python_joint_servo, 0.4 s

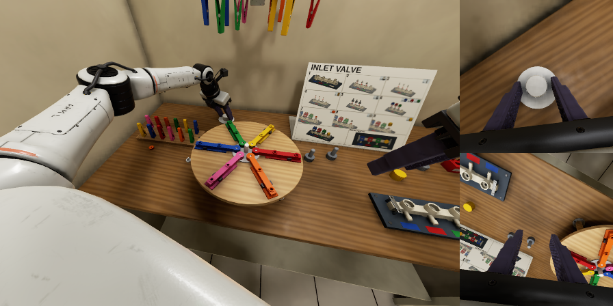R joints 135 43 -106 118 107 -77 37, 433 -138 234, 36 10 -93, -55 83 -12, 50. L joints 91 39 -105 49 -79 52 -1, 720 369 23, 46 -8 -88, -17 -99 0, 54. Torso joints 324. Base. Head 28 46. Camera 141 38 444, 61 33 -72, 47 -88 0
right.servo_j([2.356, 0.759, -1.849, 2.062, 1.875, -1.351, 0.647])
right.gripper.move(0.050)
left.servo_j([1.595, 0.672, -1.835, 0.854, -1.383, 0.906, -0.011])
left.gripper.move(0.054)
torso.move(0.324)
base.move(0.000, 0.000, 0.000)
head.move(0.489, 0.801)

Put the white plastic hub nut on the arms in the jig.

left.servo_j([1.595, 0.671, -1.835, 0.855, -1.385, 0.905, -0.009])
left.gripper.move(0.027)
